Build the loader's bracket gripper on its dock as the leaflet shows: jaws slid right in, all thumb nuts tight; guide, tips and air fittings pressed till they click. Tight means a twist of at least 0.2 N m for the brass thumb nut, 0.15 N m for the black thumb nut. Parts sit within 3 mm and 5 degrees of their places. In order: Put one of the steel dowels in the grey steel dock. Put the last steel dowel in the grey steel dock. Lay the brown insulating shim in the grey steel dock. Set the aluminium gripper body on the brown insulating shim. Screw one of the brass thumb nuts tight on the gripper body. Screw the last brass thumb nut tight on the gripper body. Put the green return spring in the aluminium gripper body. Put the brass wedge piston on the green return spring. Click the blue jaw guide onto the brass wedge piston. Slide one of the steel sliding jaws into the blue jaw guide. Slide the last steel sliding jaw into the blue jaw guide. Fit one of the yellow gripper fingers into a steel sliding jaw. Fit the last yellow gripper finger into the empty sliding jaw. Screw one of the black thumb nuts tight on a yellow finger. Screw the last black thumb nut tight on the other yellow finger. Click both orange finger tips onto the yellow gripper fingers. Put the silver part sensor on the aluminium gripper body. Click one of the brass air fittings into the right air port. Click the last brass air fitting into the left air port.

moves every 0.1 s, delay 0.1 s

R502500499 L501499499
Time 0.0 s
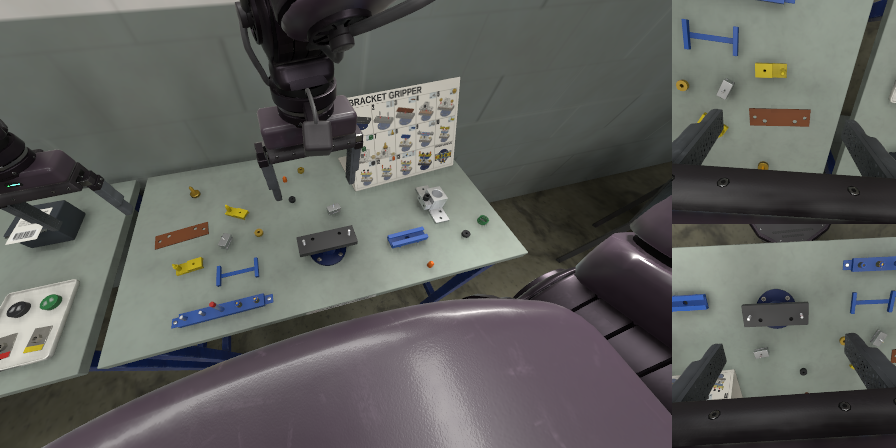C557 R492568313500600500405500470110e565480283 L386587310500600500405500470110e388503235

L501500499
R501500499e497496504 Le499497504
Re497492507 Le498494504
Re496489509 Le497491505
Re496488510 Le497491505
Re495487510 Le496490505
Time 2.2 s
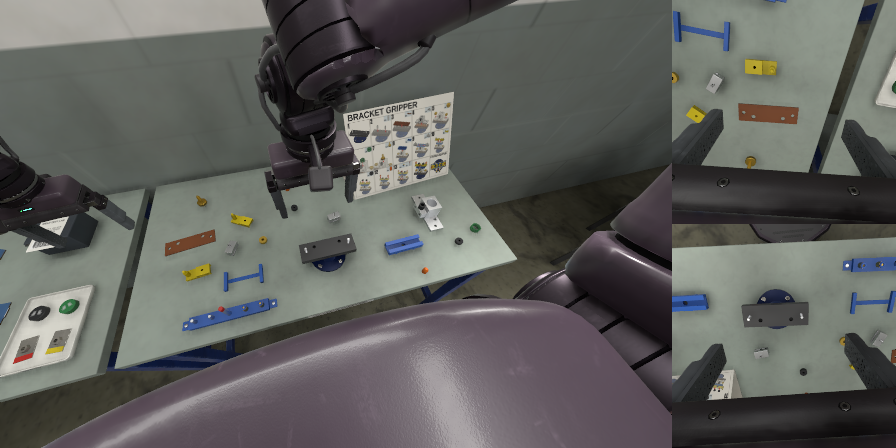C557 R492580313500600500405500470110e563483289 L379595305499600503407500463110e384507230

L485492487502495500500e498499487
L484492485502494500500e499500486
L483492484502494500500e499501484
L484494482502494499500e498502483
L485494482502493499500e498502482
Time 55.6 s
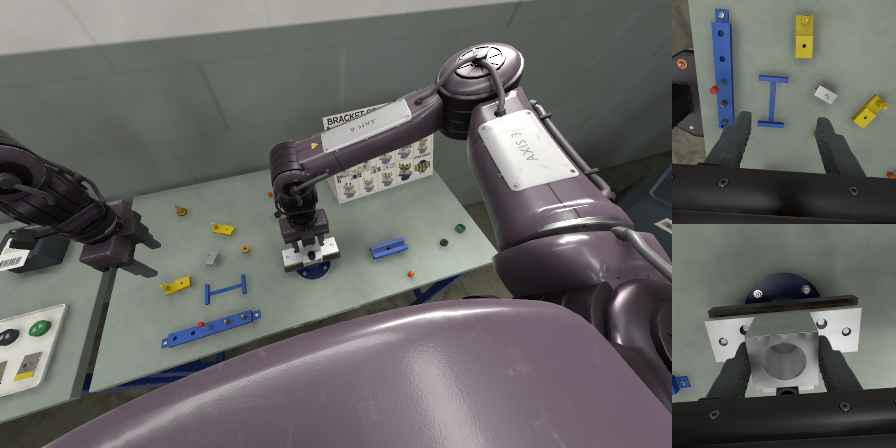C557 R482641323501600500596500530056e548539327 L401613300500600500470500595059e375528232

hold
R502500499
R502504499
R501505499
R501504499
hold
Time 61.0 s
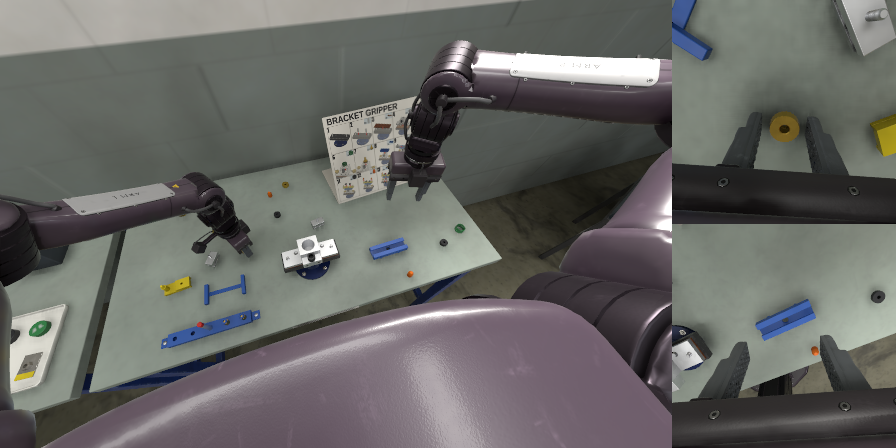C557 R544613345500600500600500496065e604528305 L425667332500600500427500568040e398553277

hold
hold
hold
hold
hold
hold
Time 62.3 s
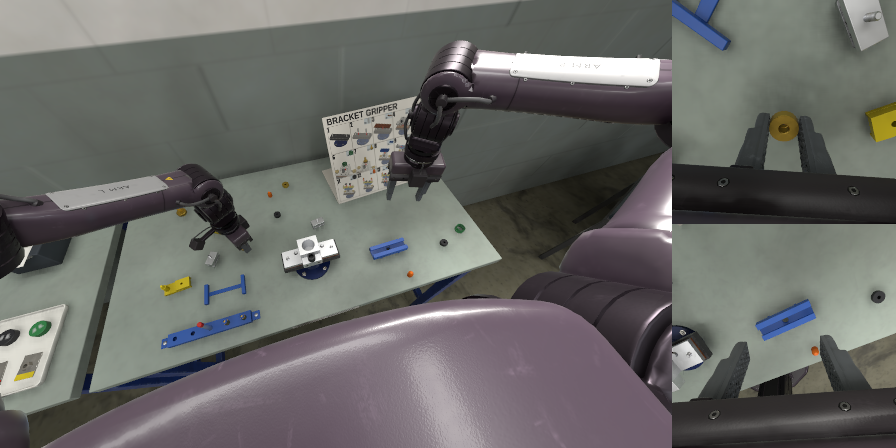C557 R544613345500600500600500496065e604528305 L432655330500600501420499560026e396549276

L538468486500481500500
Re497498502 L540470486500479500500e508491507
L541471485499479499500e512491509
L541471485499479499500e514486510
L540472485500479500500e518482512
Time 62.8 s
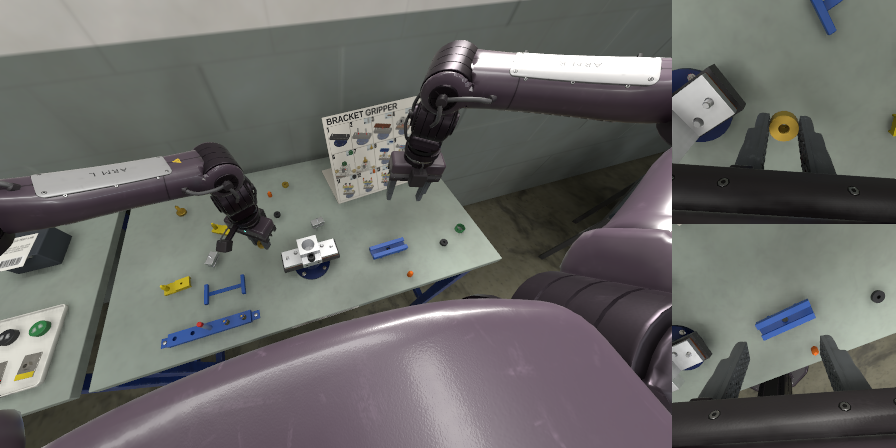C557 R544613345500600500600500496065e604528304 L452639324500600501404500528026e400542279

L537475486500480500500e521479512
L528491489500485499500e518489510
L517507493500491500500
L507512497
L501511499500499499500
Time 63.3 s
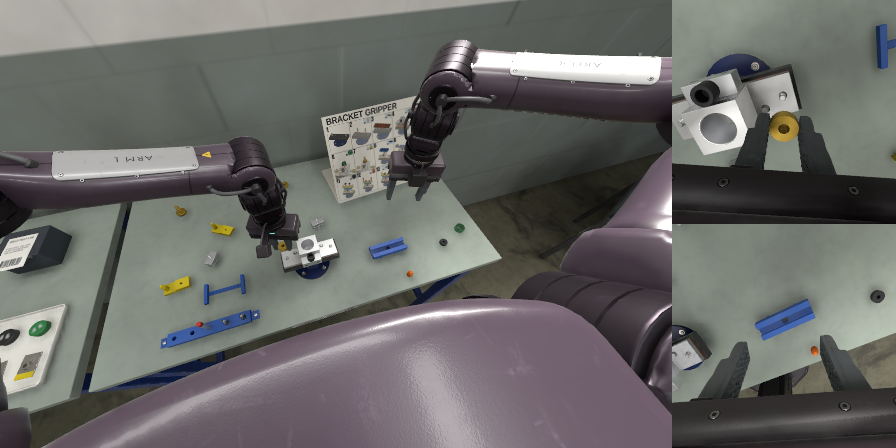C557 R544613345500600500600500496065e603528305 L465637319499600500400499504026e407539284

L499507499
L499504498
hold
hold
hold
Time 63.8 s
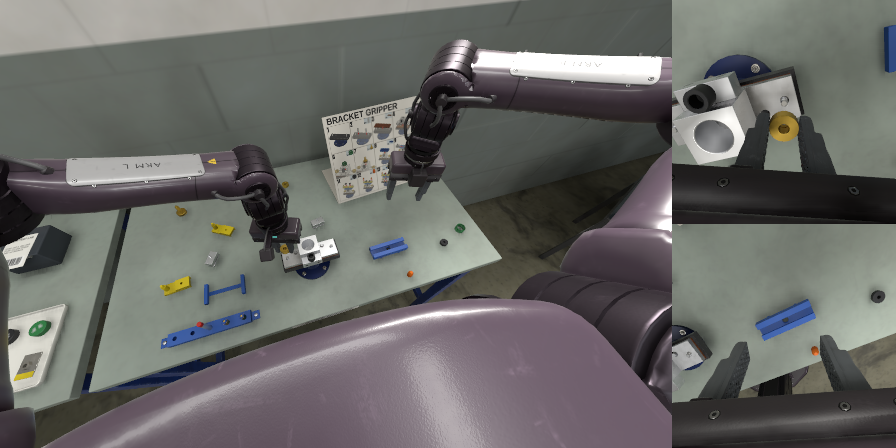C557 R544613345500600500600500496065e603528305 L465639319500600500400500504026e407540284

hold
L499505497500504500500
L499510495500508500500
L499511494500508500500
L500508495500507500500
L499506496
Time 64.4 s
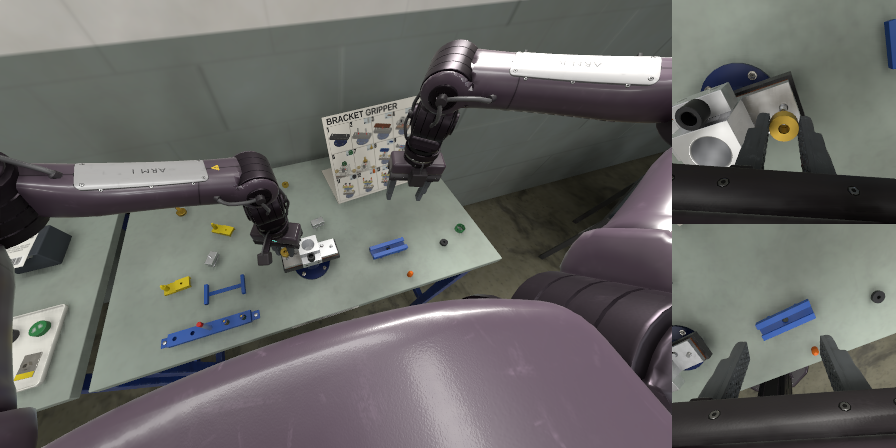C557 R544613345500600500600500496065e604528305 L465644318500600500401500516026e408542284

L499505498
L499504499
L500503499
L500504499
L499504499
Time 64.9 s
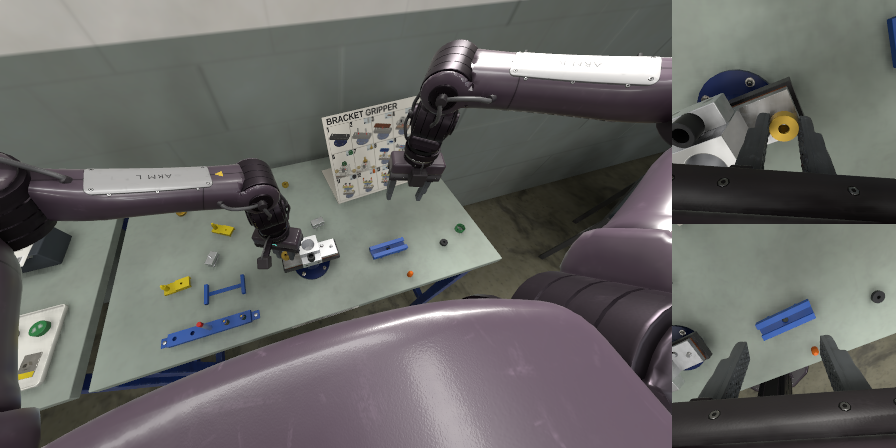C557 R544613345500600500600500496065e604528305 L465646318500600500401500516026e408544284

L499502499
hold
hold
L499502499501524500500e505492502
L499502499501547500500
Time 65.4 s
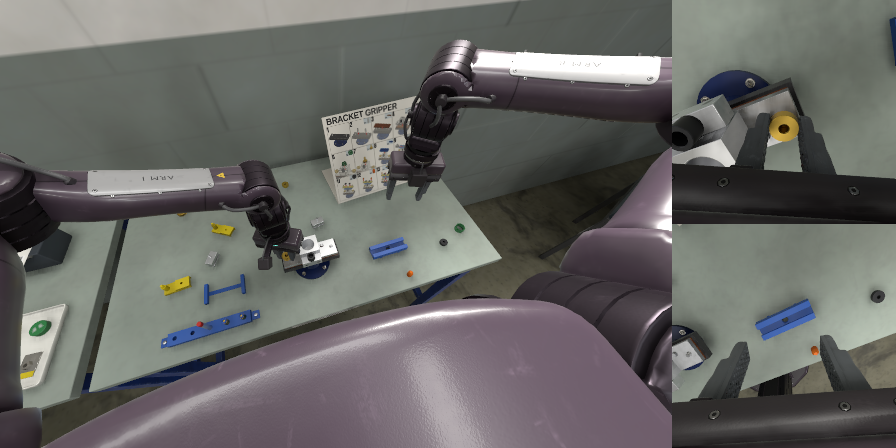C557 R544613345500600500600500496065e603528305 L465647318500600500405500531026e409542285

L499502499500554501500
L499502499500555501500e511486504
L499501499500555500500
L499501499500555500500e512485503
L499501499501555500500
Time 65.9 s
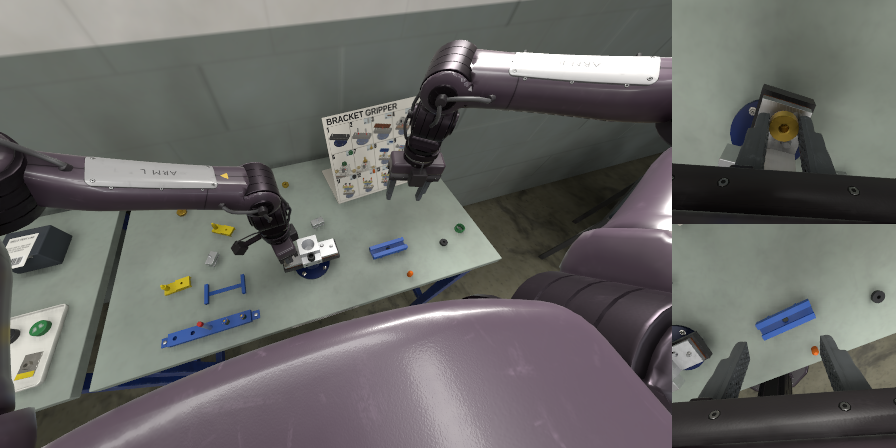C557 R544613345500600500600500496065e603528305 L465647318500600500468500595026e413534286

L499501499501555500500
L499501499500555500500
L499501499500555500500e509493502
L499501499501555500500e504497501
L499501499501555500500e502501501
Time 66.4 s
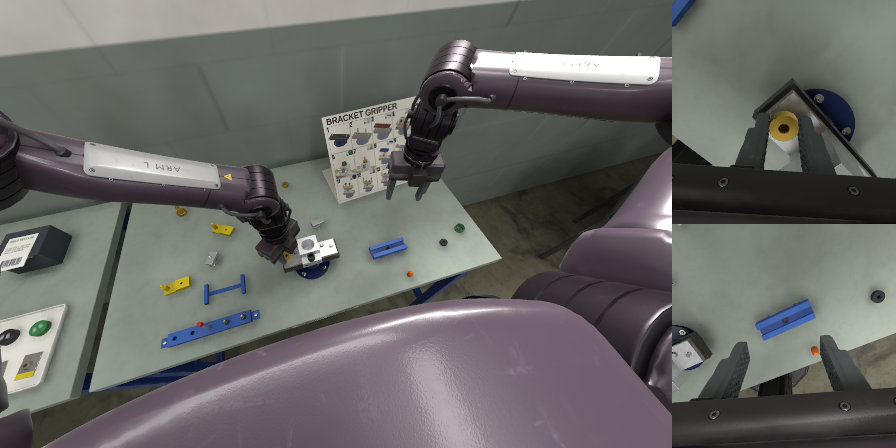C557 R544613345500600500600500496065e603528305 L465647318500600500566500575026e417529286

L499501499500555500500e500503501
L499501499500555500500e500504501
L499501499501555500500e503500501
L499501499500554500500e501501501
L499501499500555500500e504501502
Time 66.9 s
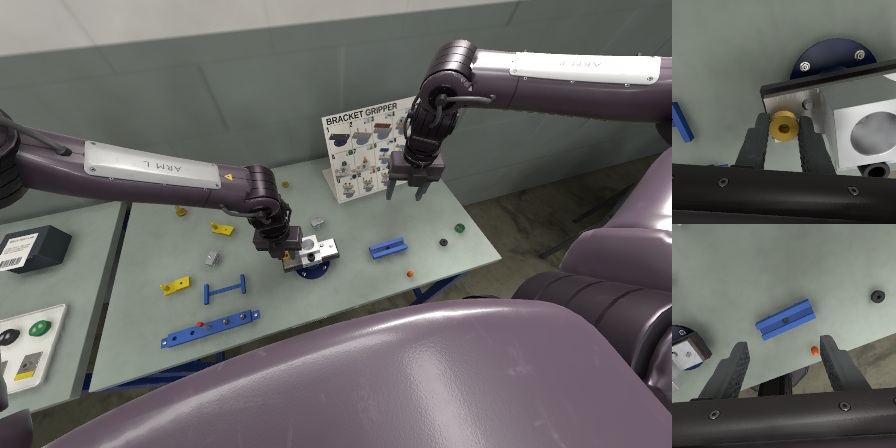C557 R544613345500600500600500496065e603528305 L465647318500600500598500481026e417528286

L499501499500555500500e502501501
L499501499500555500500e500504501
L499501499500555500500e501502501
L499501499500555500500e501501501
L499501499500555500500e501501501
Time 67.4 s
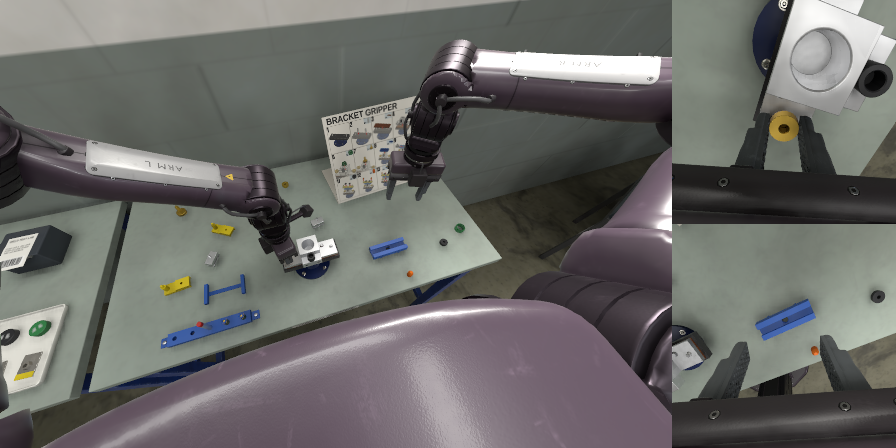C557 R544613345500600500600500496065e603528305 L465647318500600500522500403026e418528287

L499501499500555500500e502501501
L499501499500551500500e500503501
L499501499500531500500
L499501499500511500500
hold
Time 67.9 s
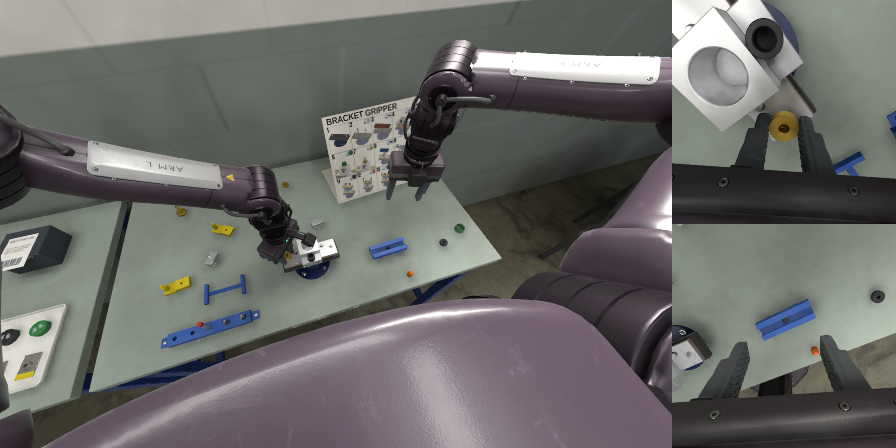C557 R544613345500600500600500496065e603528305 L465647318500600500455500411026e418528287

hold
L499501499500500500510
L499501499500500500506
hold
hold
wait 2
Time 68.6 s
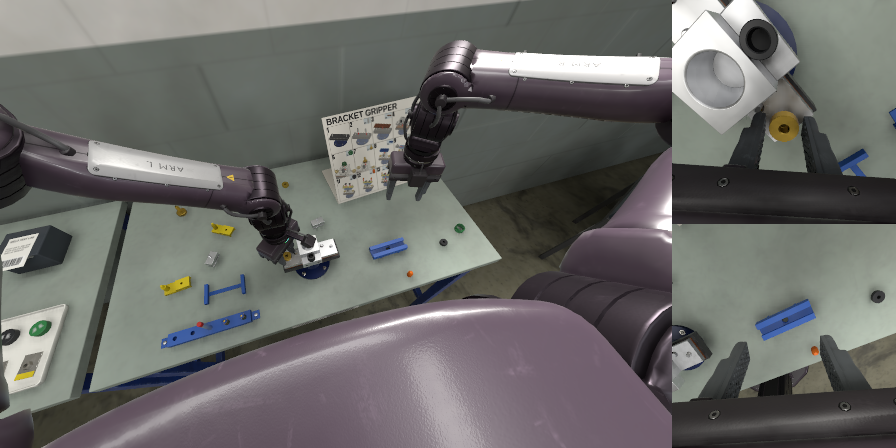C557 R544613345500600500600500496065e603528305 L465648318500600500455499411034e418529287

L499499498500496500500
L499499498501477500500
L499499499501456500500
L499499499500447500500
L500500499500446500500
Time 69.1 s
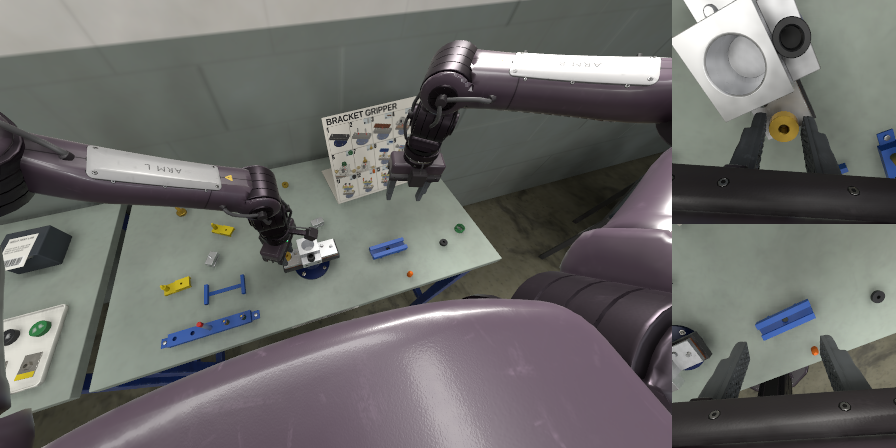C557 R544613345500600500600500496065e603528305 L465647318500600500509500400032e414534286

L500500498500446500500
L499499498500446500500
L499499499501446500500
L500500499501445500500
L500500499500446500500e496514499
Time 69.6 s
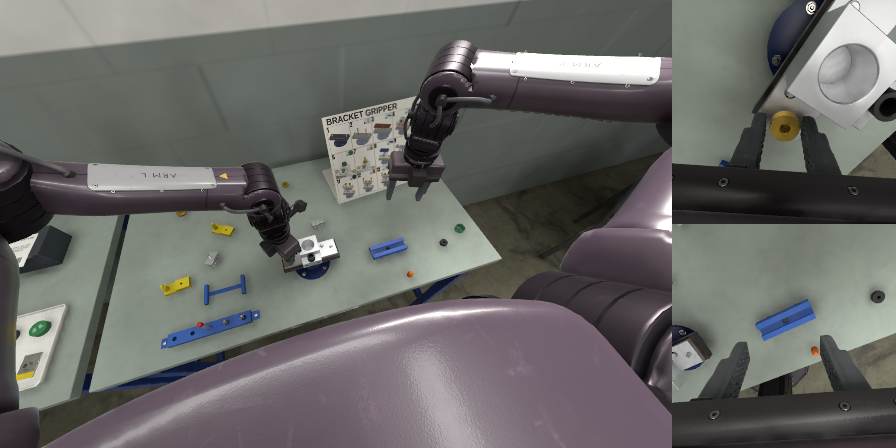C557 R544613345500600500600500496065e604528305 L465648318500600500591500458032e409543285

L499500499500446499500
L499500499501446500500
L500500498500446500500
L500499498500446500500e499512499
Re498501502 L499499499500446500500
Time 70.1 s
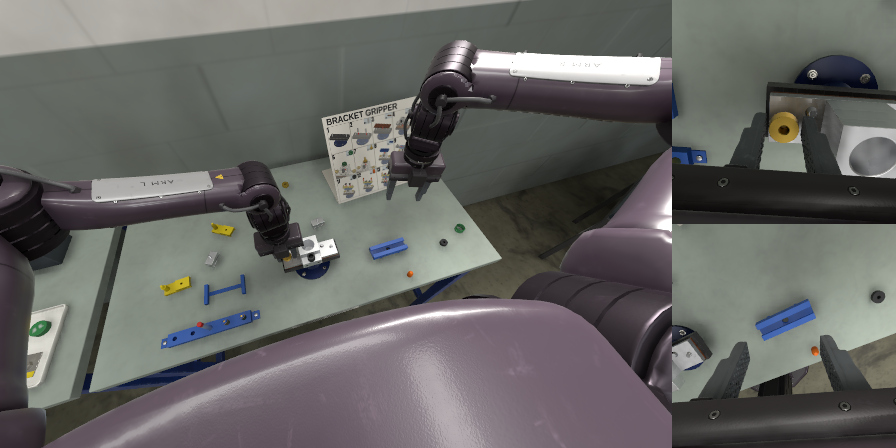C557 R544613345500600500600500496065e604528305 L465648318500600500588500548032e406551283

L499500499500445500500e500502500
L499500498500446500500
L500498499501446500500e503497502
L500500498500445500500
L500499499500446500500e503500502
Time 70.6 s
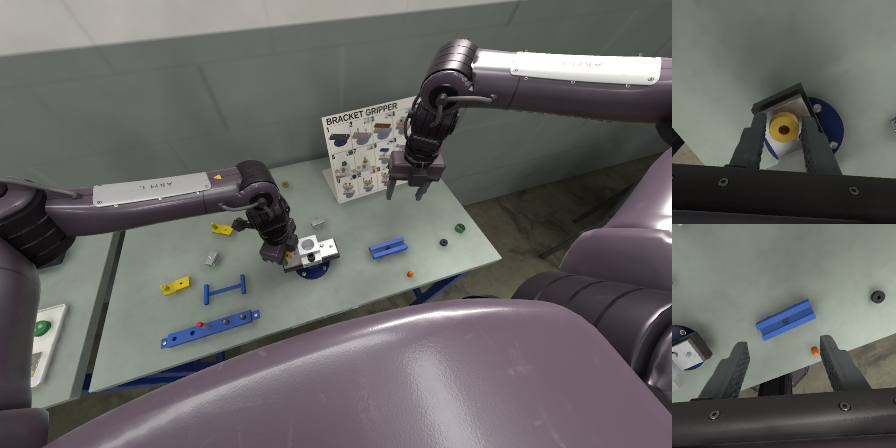C557 R544613345500600500600500496065e604528305 L465648318500600501503499600032e406552283

L499500499500446500500e503498502
L499499500500446500500e503497502
L499500498500446499500e500500500
L499500498501446500500e500500500
L500499499500449500468e503499502
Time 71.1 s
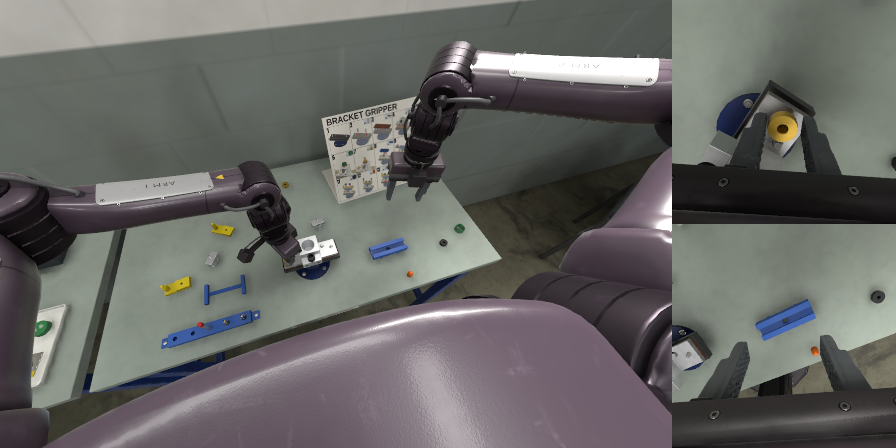C557 R544613345500600500600500496065e604528305 L465648318499600501410499544032e406551283

L500499499500468500500
hold
hold
hold
hold
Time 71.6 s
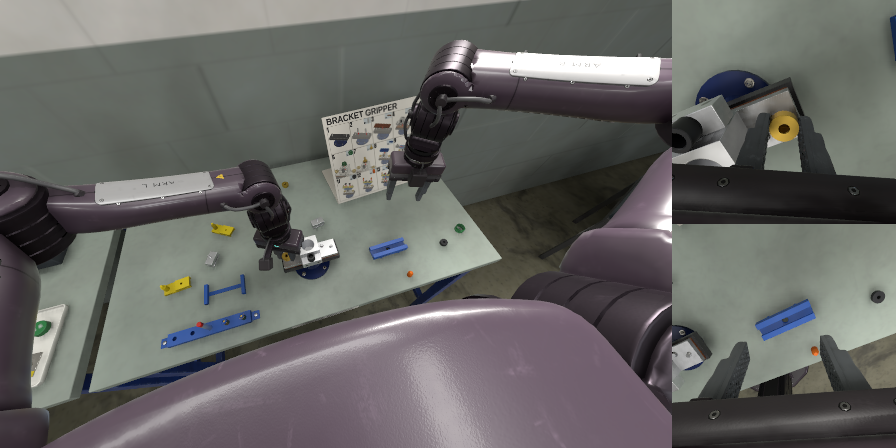C557 R544613345500600500600500496065e603528305 L465648318499600500401499517025e406551283

L499499498500504500500
L499499498500523500500
L499499498500544500500e505488502
L499499498500553500500
L499499499500554500500
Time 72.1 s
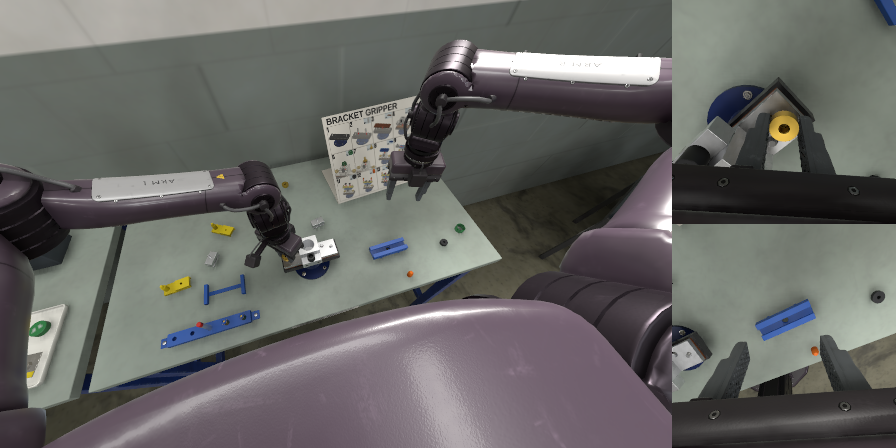C557 R544613345500600500600500496065e603528305 L465647318500600501425499566025e407547284

L499499499500554500500e506486503
L499499499500554500500
L498499499500554500500e508485503
L498499499500555500500
L498499499500555501500
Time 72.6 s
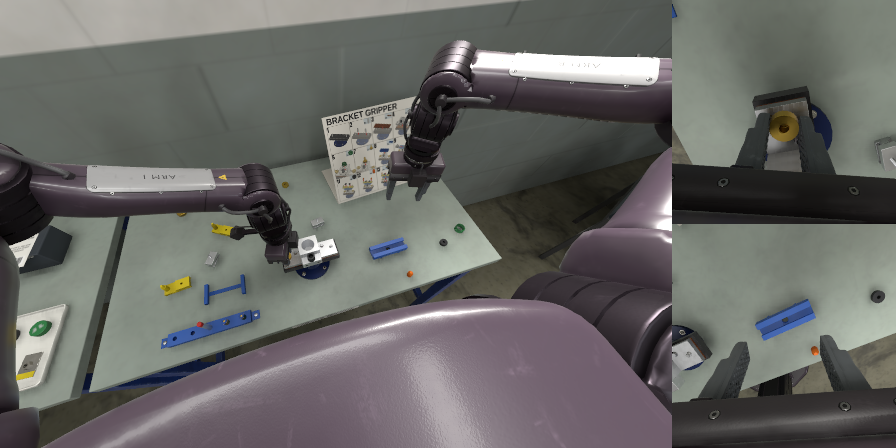C557 R544613345500600500600500496065e603528305 L465648318501600500530499595025e410539285

L498499499500554501500e512482503
L498499499500554500500
L499499499500554500500
L499499500500554501500
L499499500500555501500
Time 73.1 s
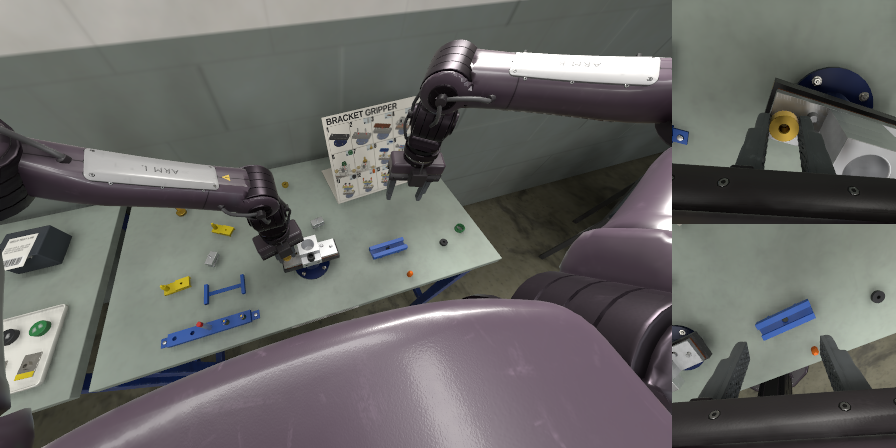C557 R544613345500600500600500496065e603528305 L465648318501600500595500532025e416531286

L499499500501555500500e507492501
L499499500501554500500e502500501
L499499500500554500500e500503501
L499499500500554500500e502501501
L499499500501554500500e502502501
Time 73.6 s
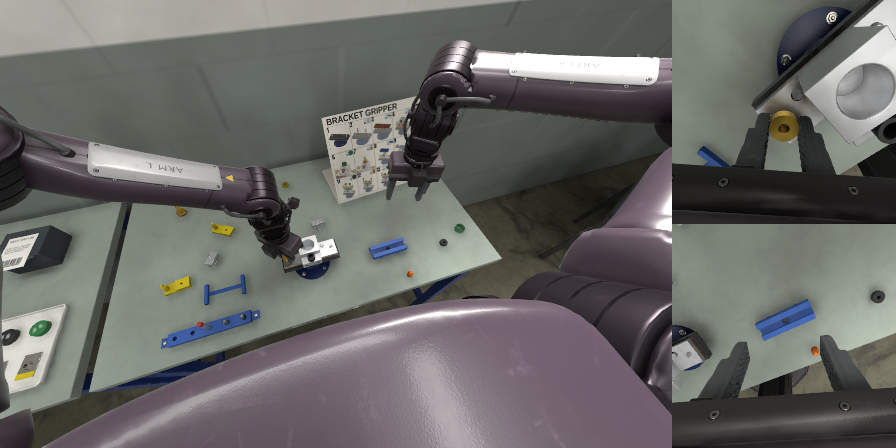C557 R544613345500600500600500496065e603528305 L465648318500600499568500427025e417529287

L499499499501554500500e503500501
L499499499500554500500e503499501
L500499499500555500500e502500501
L500499499500555500500e501501501
L500498499500551500500e499502500
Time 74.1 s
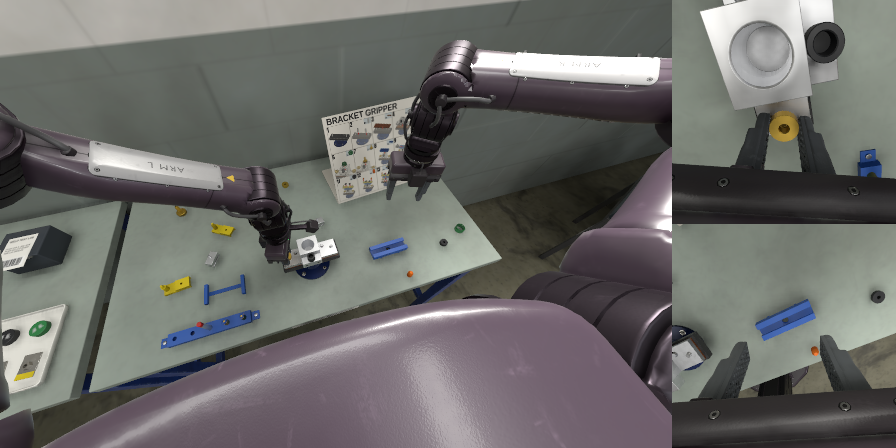C557 R544613345500600500600500496065e604528305 L465648318500600500472500404025e418529287

L500498499500531500500
L499498499500511500500
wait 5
L499497499
hold
hold
L499497499500500500510
L499497499500500500507
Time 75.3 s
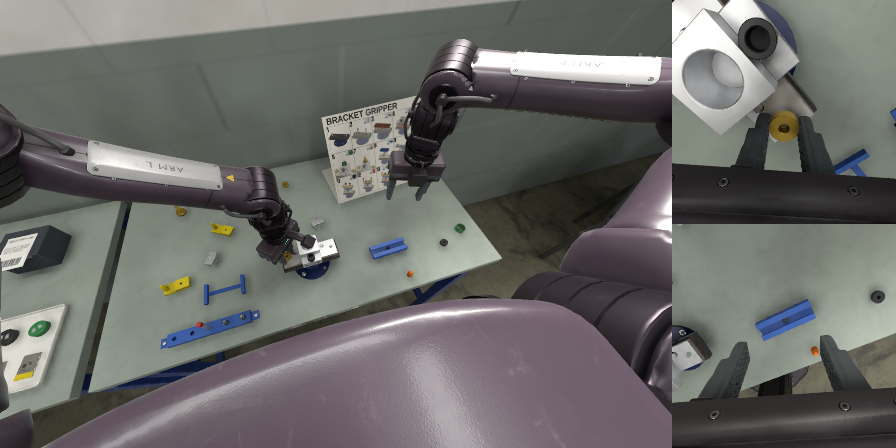C557 R544613345500600500600500496065e604528304 L465648317500600500454500411025e418528286

hold
hold
hold
hold
L500500498500487500500
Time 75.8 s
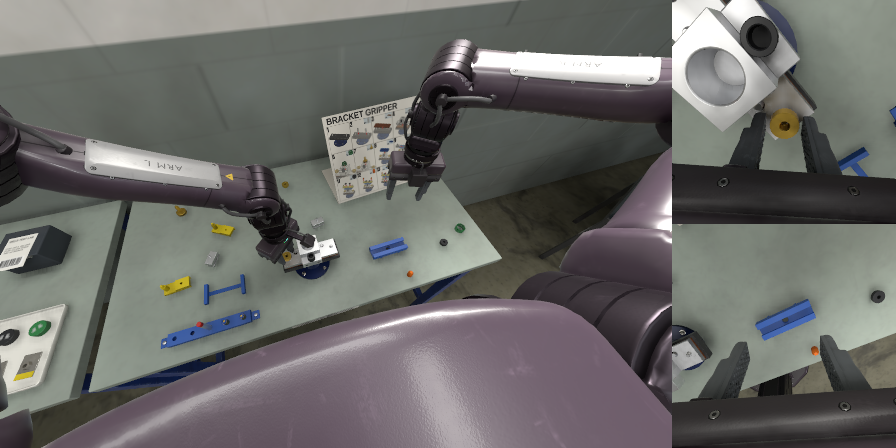C557 R544613345500600500600500496065e604528305 L465647318499600500454500411032e418528286

L500500498500465500500
L500500499500451500500
L499500498500446500500
L499500498501445500500
L500499498501446500500
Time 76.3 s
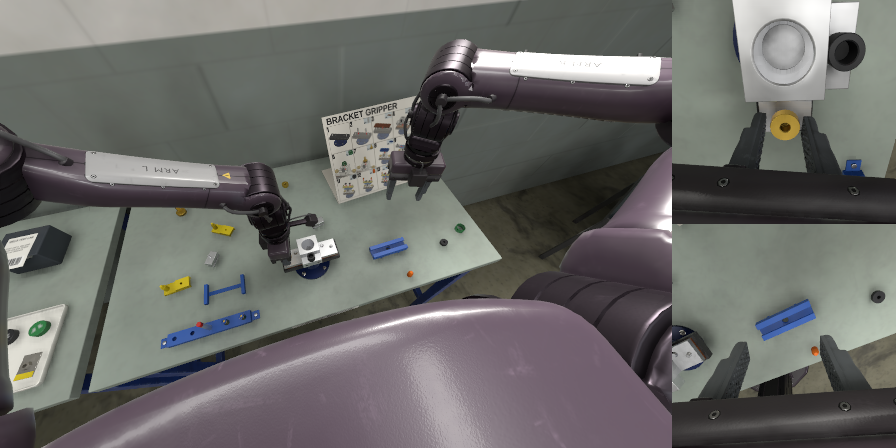C557 R544613345500600500600500496065e604528305 L465647318500600500539500408032e412536286

L500499499500446500500
L500499499500446500500
L499500499501446500500e493513498
L499500499501446500500
L500499499500446499500
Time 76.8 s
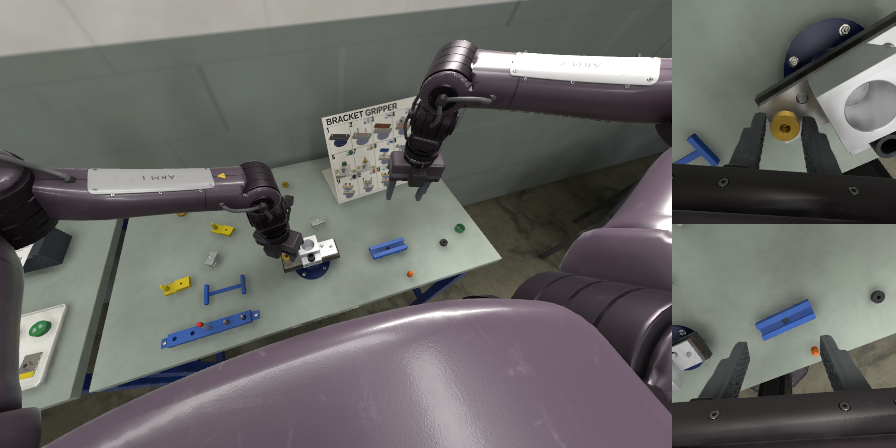C557 R544613345500600500600500496065e604528305 L465647318500600500599500487032e408545284

L500500498500446499500
L499500499500446500500
L499499499500445500500e500511500
L500499499500445500500e502505501
L500499498500446500500e503501502
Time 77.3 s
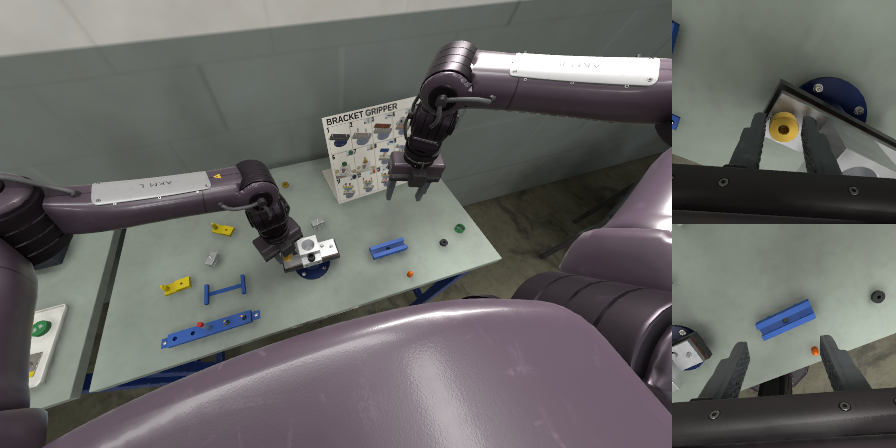C557 R544613345500600500600500496065e604528305 L465648318500600500560500580032e406552283

L500500498500446500500e503500502
L499500499500446500500e500500500
L499499499500446500500e500502500
L499499498500446500500e503500502
L500499498500446500500e502500501
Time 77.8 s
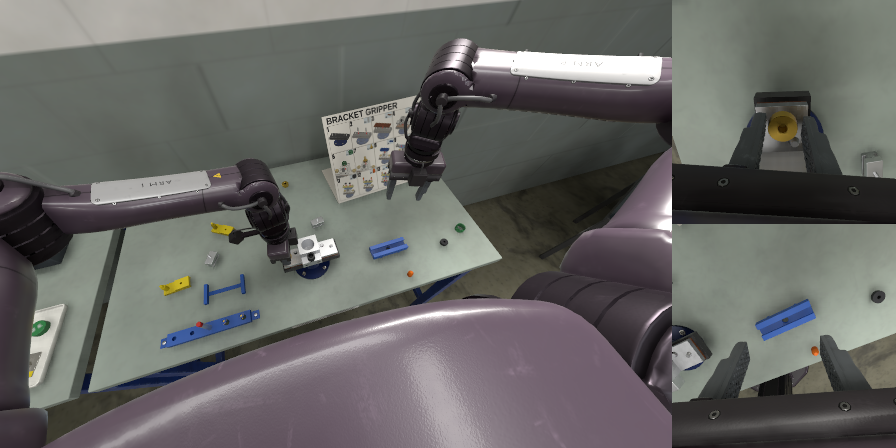C557 R544613345500600500600500496065e604528305 L465647318500600500462500592032e406551283

L500500499500446500500e503498502
L499500499500445500500e500501500
L499499499501446500500e500499500
L499499499500458500468
L499499499500480500500
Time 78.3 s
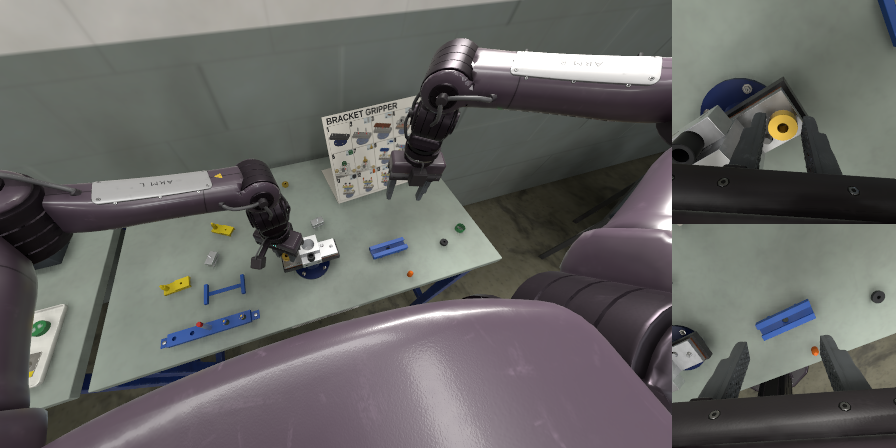C557 R544613345500600500600500496065e604528305 L465647318499600500402499518032e406551283

hold
hold
hold
hold
L499499499500513500500e503494502
L499499499500535500500
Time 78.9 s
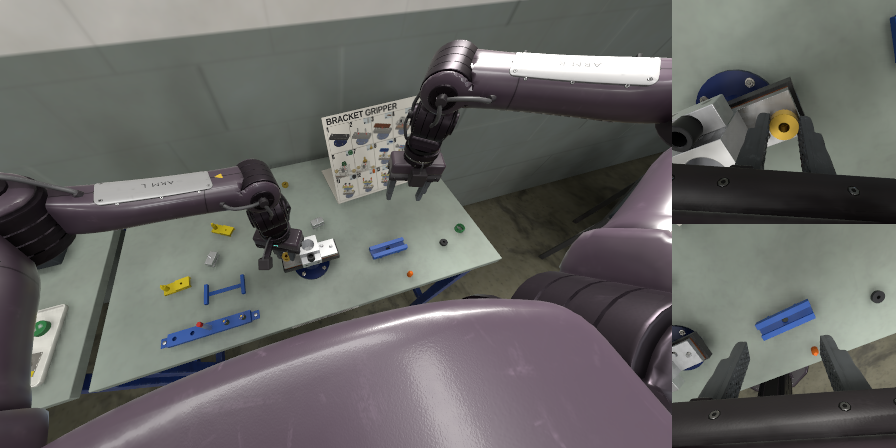C557 R544613345500600500600500496065e603528305 L465647318499600500402499519025e406550283

L499499499500550500500
L498499499500554500500e506485503
L498499499500554500500
L498499499500554500500
L498499499500555500500e508485503
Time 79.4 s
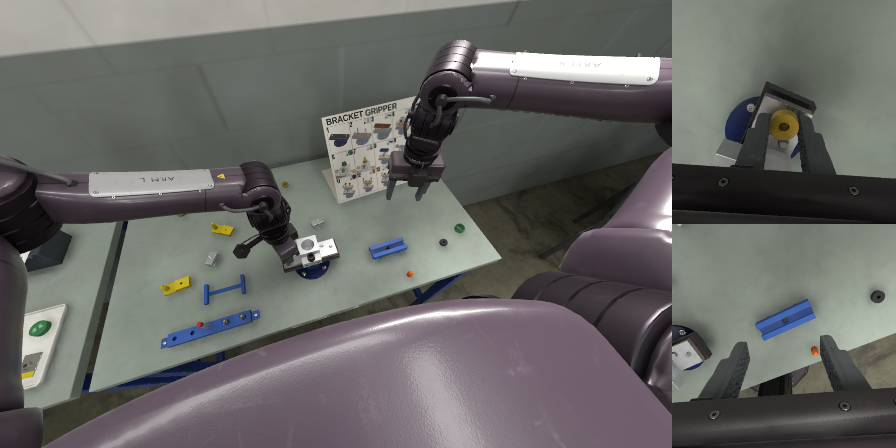C557 R544613345500600500600500496065e603528305 L465647318500600501458500591025e408543285

L498499499500555500500
L498499499500554501500
L498499499500555501500e511483503
L498499500500555500500
L498499500500554500500
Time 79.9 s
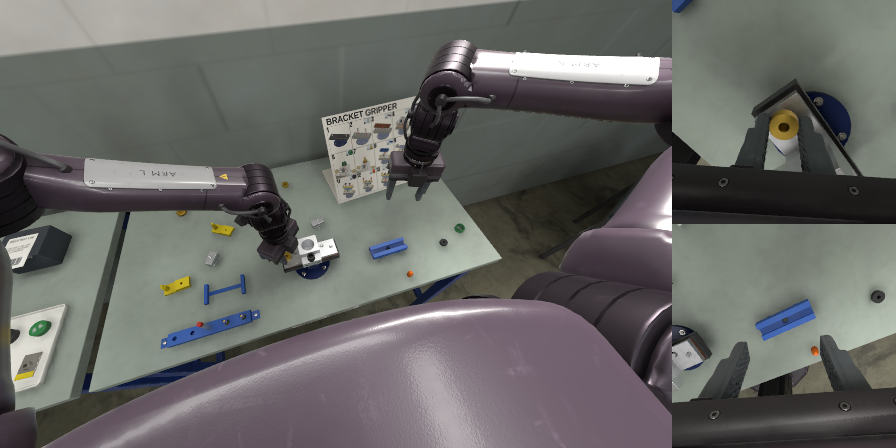C557 R544613345500600500600500496065e603528305 L465647318501600500566500575025e412534286

L498499500501554501500e515483503
L498499500501555501500
L498499500501555500500e508492501
L499499500501554500500e504498501
L499499500501554500500e502500501
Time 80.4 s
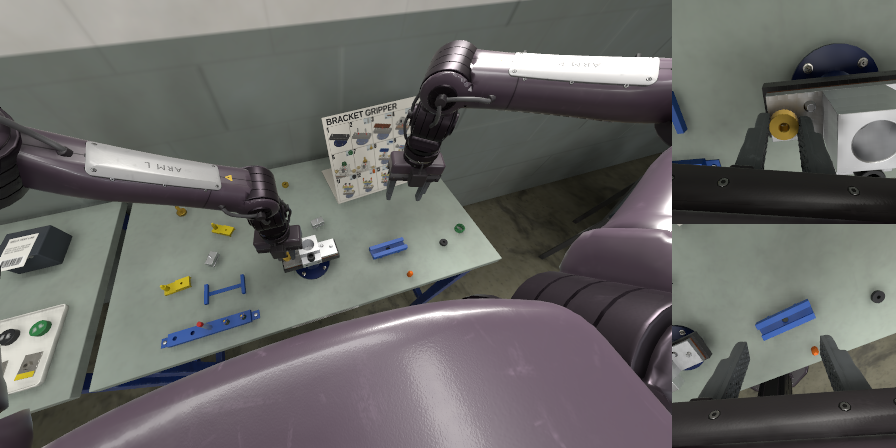C557 R544613345500600500600500496065e603528305 L465647317500600499600500491025e417528286

L499499500501554500500e500503501
L499499500501554500500e501503501
L499499500500555500500e503499501
L499498500500555500500e503500501
L499498500500554500500e503499501
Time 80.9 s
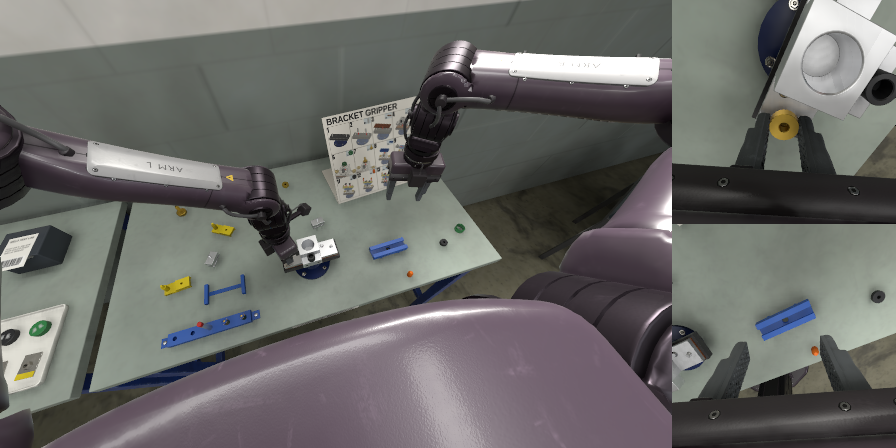C557 R544613345500600500600500496065e603528305 L465648318500600499542499409025e418528286

L499498499500554500500e503500501
L499498499500555500500e499502500
L499498499500542500500
L499498499500520500500e501501501
hold
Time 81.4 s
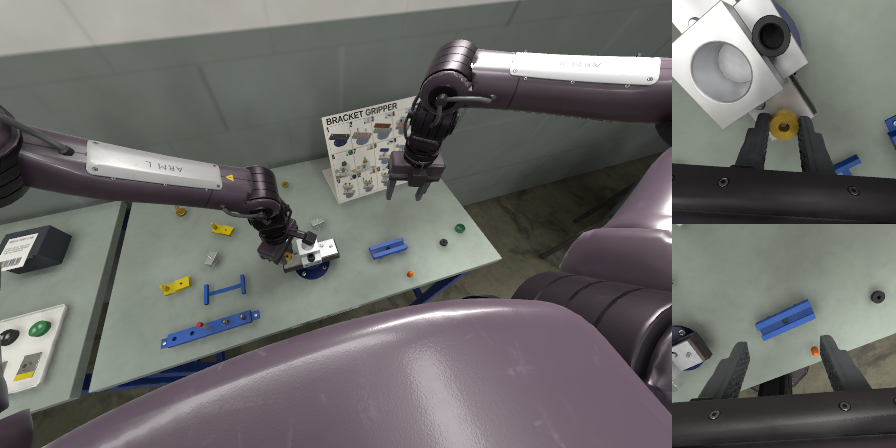C557 R544613345500600500600500496065e603528305 L465648317500600500455500411025e418528286

hold
hold
L499498499500499500510
L499498499500499500506
hold
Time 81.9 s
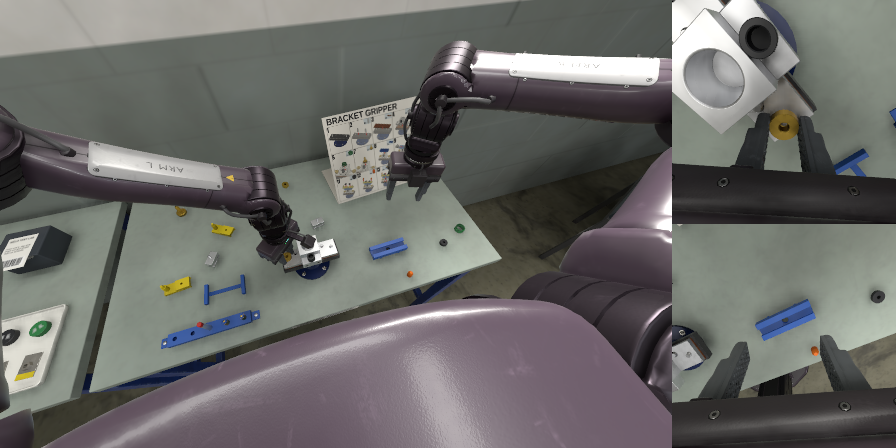C557 R544613345500600500600500496065e603528305 L465648318500600500455500411025e417529286

hold
hold
L500500498
L500500498500488500500
L500500498500466500500
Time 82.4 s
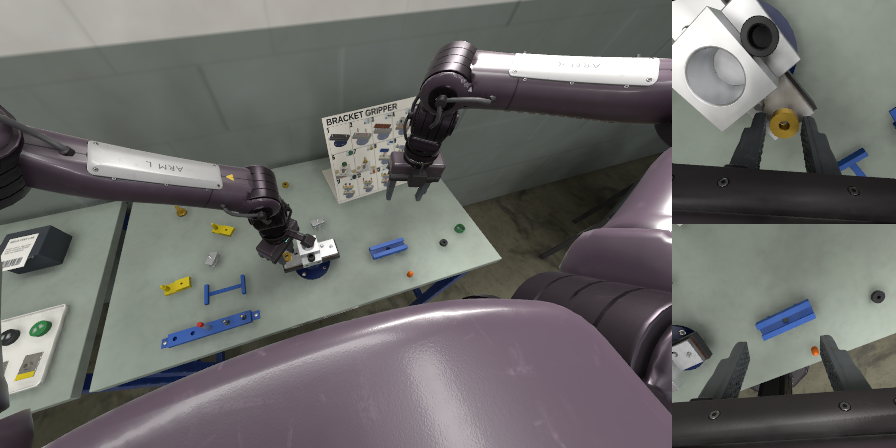C557 R544613345500600500600500496065e603528305 L465647318499600500462499408031e417529286

L500500499501451500500
L499500498501446500500
L499499498500446499500
L500499499500446499500
L500500499500445500500e494514499
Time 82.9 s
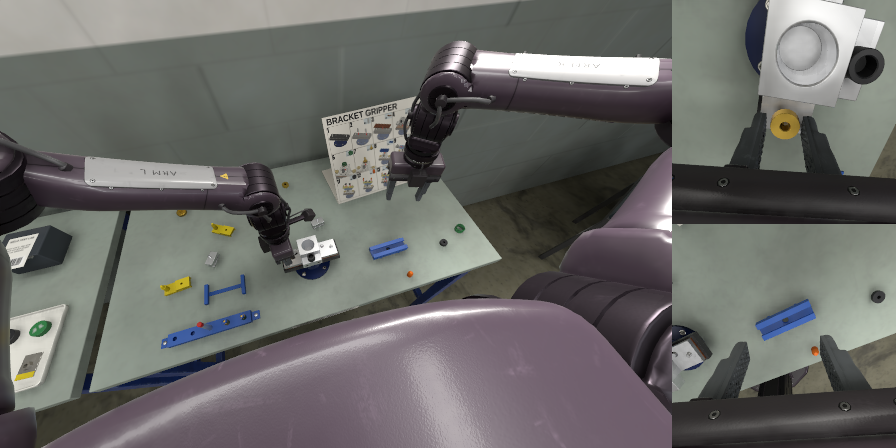C557 R544613345500600500600500496065e604528305 L465647318500600500557500418031e410538285

L500500499500446500500
L500499499500446500500
L499499498500446500500
L499500498500446500500
L500500499500446500500
